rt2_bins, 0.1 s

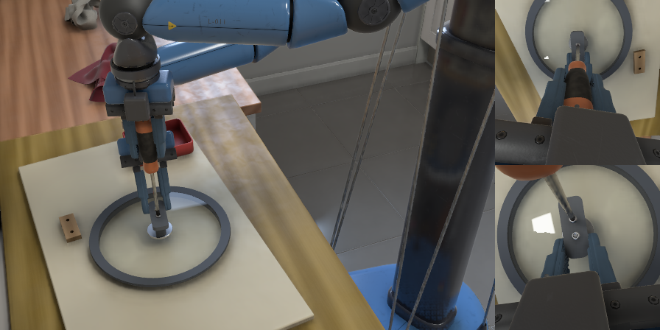R 527 -219 64, 29 51 -81, 87 -49 0, 26. L 545 -190 215, 0 2 -100, 73 -68 -1, 29. Base. Camera 972 492 801, -54 -57 -62, -72 69 -1

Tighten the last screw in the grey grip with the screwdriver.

0 128 128 128 128 128 128 255 128 128 128 127 128 88 202 128 128 128
